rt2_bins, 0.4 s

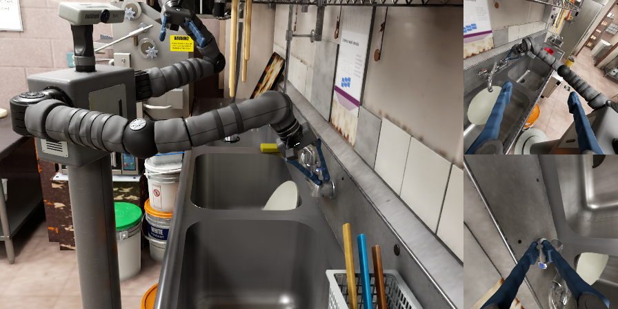R 809 7 1083, 50 34 -80, -78 -23 -58, 7. L 280 178 1409, 58 -66 -49, -68 -72 16, 124. Camera 984 -1059 1524, -36 87 -34, 92 40 3

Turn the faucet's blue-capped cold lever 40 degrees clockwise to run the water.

0 121 127 129 128 128 77 255 128 128 128 128 128 128 0
